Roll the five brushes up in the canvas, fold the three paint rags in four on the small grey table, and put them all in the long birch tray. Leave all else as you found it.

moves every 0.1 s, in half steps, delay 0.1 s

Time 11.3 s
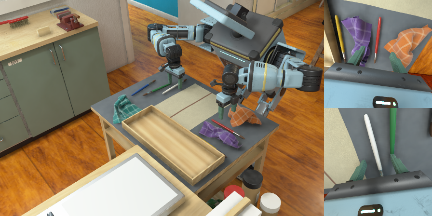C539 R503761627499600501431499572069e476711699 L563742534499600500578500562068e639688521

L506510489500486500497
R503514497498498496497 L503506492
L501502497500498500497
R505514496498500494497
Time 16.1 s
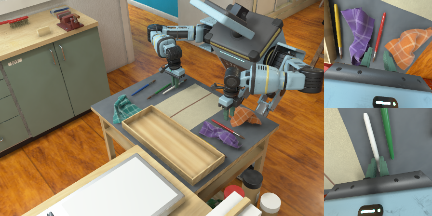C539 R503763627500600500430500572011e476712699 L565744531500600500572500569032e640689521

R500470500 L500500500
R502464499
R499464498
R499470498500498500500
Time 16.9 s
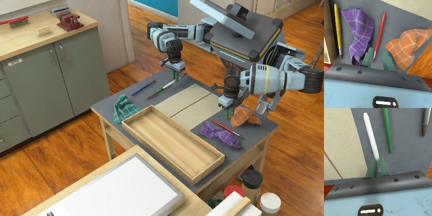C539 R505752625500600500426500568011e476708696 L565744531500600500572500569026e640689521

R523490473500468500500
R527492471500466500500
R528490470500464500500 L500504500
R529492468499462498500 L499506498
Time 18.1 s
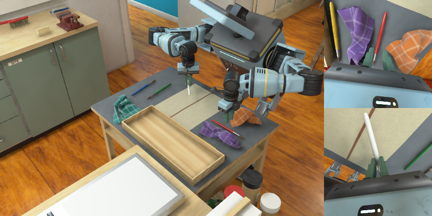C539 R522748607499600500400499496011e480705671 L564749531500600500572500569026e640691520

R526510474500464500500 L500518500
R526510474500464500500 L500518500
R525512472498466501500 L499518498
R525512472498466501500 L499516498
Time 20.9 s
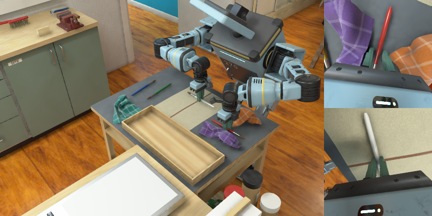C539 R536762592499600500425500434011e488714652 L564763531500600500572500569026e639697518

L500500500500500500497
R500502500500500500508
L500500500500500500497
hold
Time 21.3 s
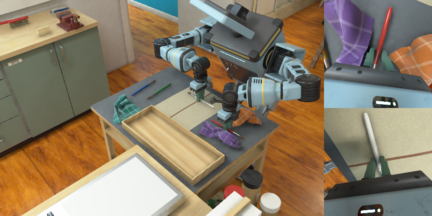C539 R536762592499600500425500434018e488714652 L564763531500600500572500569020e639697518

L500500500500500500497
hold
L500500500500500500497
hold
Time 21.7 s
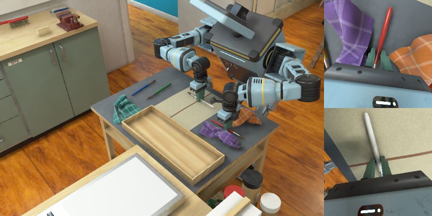C539 R536762592499600500425500434018e488714652 L564763531500600500572500569014e639697518

L500500500500500500497
hold
L500500500500500500497
hold
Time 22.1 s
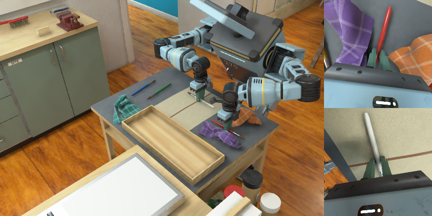C539 R536762592499600500425500434018e488714652 L564763531500600500572500569010e639697518

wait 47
R500492500 L500492500
R500482500 L500484500
R500474500 L500476500
R500470500 L500470500
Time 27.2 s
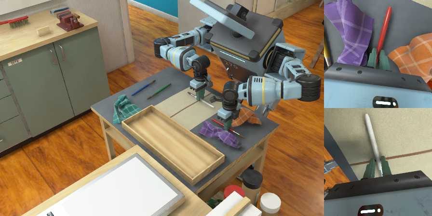C539 R536759592500600500425500434019e488712652 L564760531500600500572500569010e639696519

R500470500 L499466498
R498474501500502500500 L500466500e501478506
R489480505500508500500 L500468500e501478506
R480486509500516500504 L500468500e500486504
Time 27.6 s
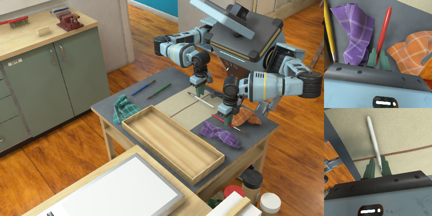C539 R535754592500600500423500436019e487709652 L564753531500600500572500569010e640692520

R471490513500522500500 L498472501
R465490515500526500500 L499478503
R458490518500532500500e485488535 L494486511
R455492522500534500503 L489492520499502498500
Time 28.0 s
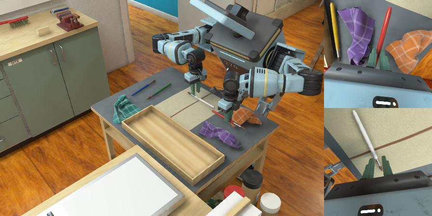C539 R529752595500600500414500449023e485709656 L564748531500600500572500569010e640691520

R451492523500536500500 L482496530
R450494522500538500500 L479498537500502500500
R450494520500540500500 L476496545
R450494522500538500505 L473496549500502500500
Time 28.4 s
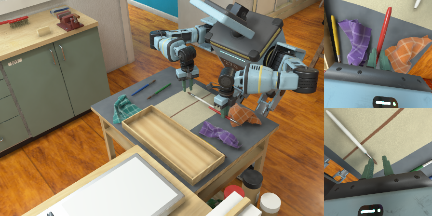C539 R519750600500600500403500475026e481707665 L560747538500600500573500568010e635689521

R451494523500536500500 L470496552
R452496521501534502500 L470496552500502500500
R456500519501534502500 L470498552e459486516
R460504518500532500500e494496531 L471498550501502502500e460486518
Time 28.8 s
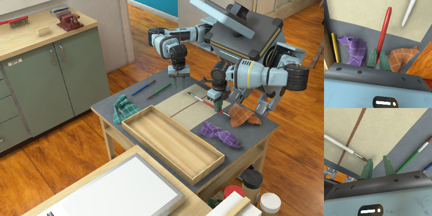C539 R508749604500600500400500502031e479707674 L553746549500600500574500567010e626687523

R460506519500530500500 L475498548e461488517
R458506518500530500500 L476498545500502500500
R456510519500532500500 L478502540
R456512519500534500500 L480506535
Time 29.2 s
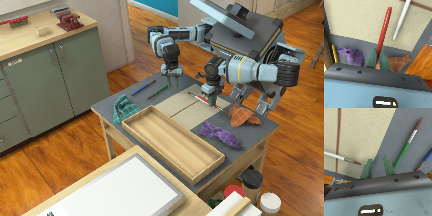C539 R499750608500600500403500525031e477707681 L548746559500600500575500566010e617684526

R458510518500532500500 L482510534
R460510518500530500500 L480512535
R460512518501528502500 L480512535
R461512517503528501500 L480514535
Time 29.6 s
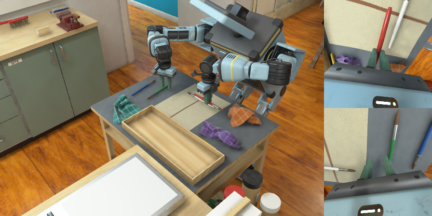C539 R490753612500600500412500548031e476709687 L543748567500600500575500566010e610684529

R468512516502524499500 L480516535
R471512515500522500500 L480516535e469500518
R476512510500518500500 L482516534e469498520
R482512508500514500500 L482516534
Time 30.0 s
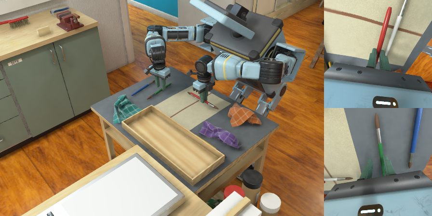C539 R482755615500600501422500563031e476710691 L539752574500600500575500566010e603685533

R489514505500508500500 L483516531
R496514502 L482516530
R500516500 L486516528
R500518500 L487516525
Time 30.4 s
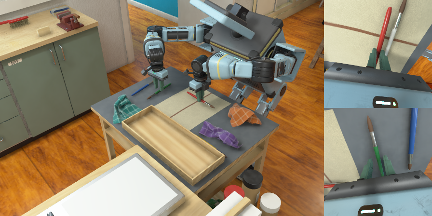C539 R480758616500600501425500567031e476712692 L535755581500600500575500566010e596686537

R500516500 L488514523
R500514500 L487512521
R502512499 L490510517
R500510500 L493506514
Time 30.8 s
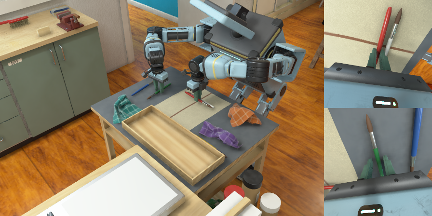C539 R480762616500600501425500567031e476714692 L532758586500600500575500566010e592687540

R500506500 L497504508
Re500496500
hold
hold
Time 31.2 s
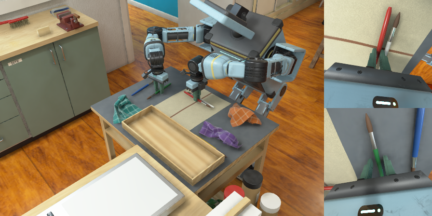C539 R480763616500600501425500566031e476714693 L531759587500600500575500566010e590688541

R500500500500500500497 L497502499
L497508499
R500500500500500500497 L497512499
L497512499
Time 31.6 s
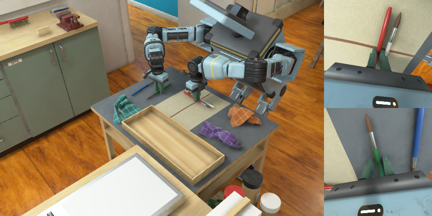C539 R480763616500600501425500567024e476714693 L531760587500600500575500566010e590688541

R500500500500500500497 L497510499
L499510498
R500500500500500500497 L500508500
L500506500500500500506
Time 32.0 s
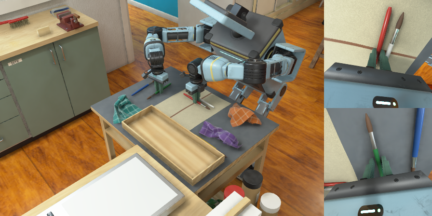C539 R480763616500600501425500567018e476714693 L531762587500600500575500566010e589690541

R500500500500500500497
hold
R500500500500500500497
hold
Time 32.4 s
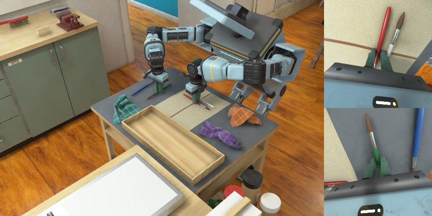C539 R480763616500600501425500567012e476714693 L531763587500600500575500566016e589690541

R500500500500500500497
hold
hold
R500494500 L500494500
R500486500500500500497 L500488500
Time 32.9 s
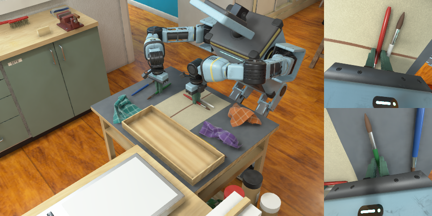C539 R480762616500600501425500567011e476713693 L531762587500600500575500566016e589690541

R500478500 L500480500e505484502
R500476500 L500476500
R502474499 L500474500
R502474499 L500474500
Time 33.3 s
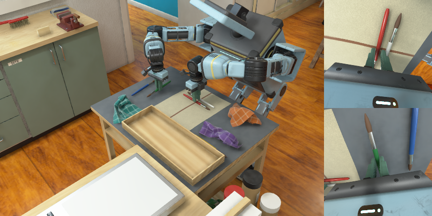C539 R480758616500600501425500567011e476712692 L531758587500600500575500566016e590688541

R499474498 L500474500
R499478498 L501476497
R507484495500494500500 L502476484
R514490492500488500500 L502478471499500503503
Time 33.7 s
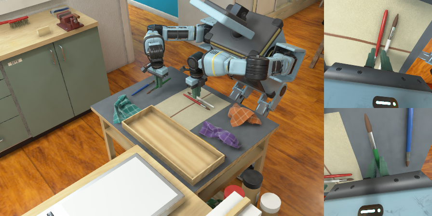C539 R481752615500600501424500565011e476709691 L531752586500600500575500566016e592685541

R520492487500484500500 L505480456
R523492483500480500500 L507480447497500503500
R526492480500474500500e502488480 L508480438
R529492476500472500500 L507480431496500502500
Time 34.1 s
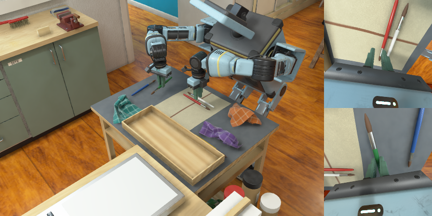C539 R485751612500600501417500555011e476709689 L532748576498600498575503566019e597684537

R533492475500470500500 L507482427497500503500e541492478
R535494474500470500500 L508482424497500503500
R535494476500468500500 L509482426497500503500
R535494474499468498500 L507484427497500503503
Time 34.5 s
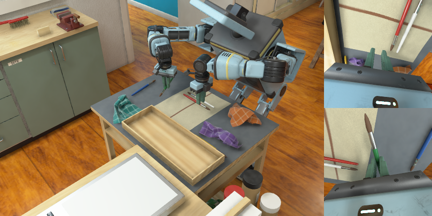C539 R493749607500600501405499532011e477707681 L535743558495600496575506566019e608683531

R535496474499468498500 L507488431497500503500
R535496474500468500500 L507492436496500502500
R533496475498470501500 L506498443496500502500
R531496476498472501500 L506502449497500503500
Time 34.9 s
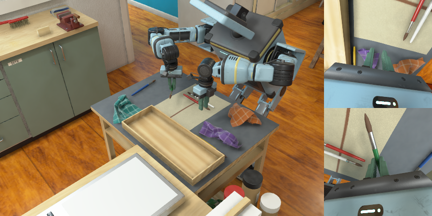C539 R500748602500600501401500511011e478707675 L536742546494600494575508566022e613685528

R530502478500472500500 L507506451497500503500
R530506478500474500500 L506508449
R530508478500474500500e509498474 L504510448499500503500e520504491
R530510478499472498500e510498472 L504510450497500503500e518504492
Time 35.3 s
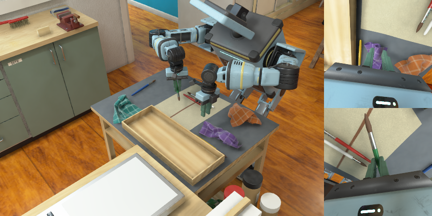C539 R508749596499600500401499488011e481707668 L538743533491599493575511565022e618687525

R530512478500470500500 L507510451
R532514477500470500500 L507512451498500501500
R531514476500472500500 L504512450497500503500
R529514476500472500500 L503510453
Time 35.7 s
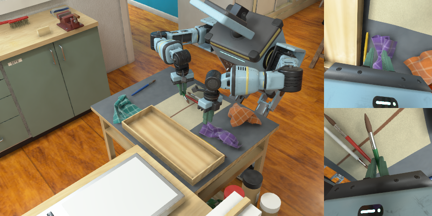C539 R514752591500600500406500466011e483708661 L540746523490599491575514565022e622690523

R530516478500472500500 L505510456
R531516480499474498500 L506512458498498501500
R527514482499476498500 L505512461497498503500
R524512481498476501500 L504510463
